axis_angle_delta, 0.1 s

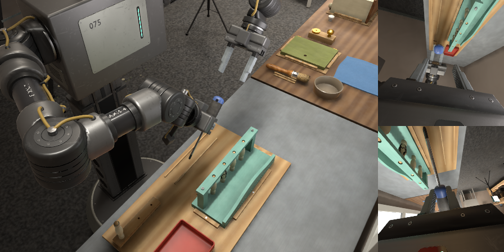R 420 60 214, -8 61 -79, -99 -13 0, 26. L 416 168 334, 9 -67 -74, 99 13 0, 60. Base. Camera 860 -433 925, -49 47 -74, 71 71 -2

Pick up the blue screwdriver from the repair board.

right position: 0.9 -0.3 1.9; rotation: 0.99 0.13 0.00 5.8; gripper: 0.0
left position: 0.1 -1.9 -0.6; rotation: -0.97 -0.07 0.22 0.1
